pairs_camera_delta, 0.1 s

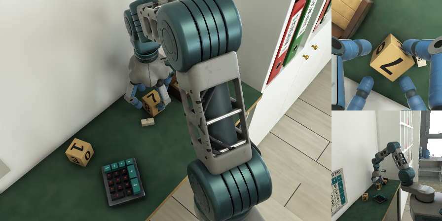R -43 -43 918, 3 59 81, -78 51 -35, 67, tips 0 -43 158, 44 0 158, 0 43 158, -44 0 158. Camera 765, -3 -59 -81

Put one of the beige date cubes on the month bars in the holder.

position x=+1 y=+1 z=+0 rotation rx=+0.1 ry=-0.2 rz=-0.2 grip=-2 thumb thumb_x=+0 thumb_y=+2 thumb_z=+0 index index_x=-3 index_y=+0 index_z=+0 middle middle_x=+0 middle_y=-3 middle_z=+0 ring ring_x=+3 ring_y=+0 ring_z=+0
